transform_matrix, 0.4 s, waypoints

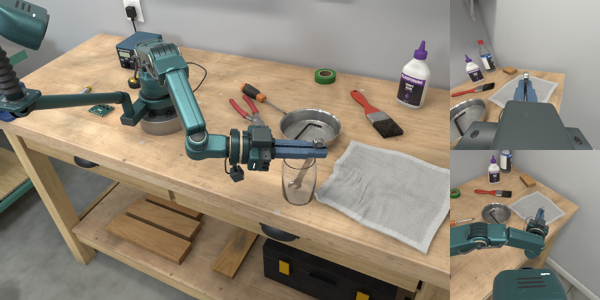R 467 -193 143, 92 37 -15, 33 -91 -23, 4. Camera 557 -785 640, -34 70 -63, 93 36 -10
matrix: 0.226 0.332 0.916 0.467 -0.159 -0.915 0.371 -0.193 0.961 -0.230 -0.154 0.143; gripper: 0.004

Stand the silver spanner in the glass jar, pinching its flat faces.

matrix: 0.226 0.332 0.916 0.466 -0.159 -0.915 0.371 -0.193 0.961 -0.230 -0.154 0.137; gripper: 0.000
